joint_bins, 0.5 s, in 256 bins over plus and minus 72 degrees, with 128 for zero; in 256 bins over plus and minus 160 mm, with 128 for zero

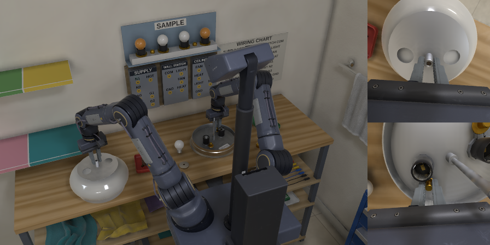R joints -7 49 -6 78 -18 56 7, 567 -186 907, 0 1 -100, -11 99 1, 13. L joints 0 20 -35 90 -7 63 -14, 416 449 1015, 0 0 -100, -27 96 0, 17. Torso joints 533. Base. Camera -819 460 2042, 77 -26 -58, -34 -94 -3

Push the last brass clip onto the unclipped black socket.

128 129 128 128 128 127 128 0 128 128 128 128 128 128 128 34 128 128 128 128
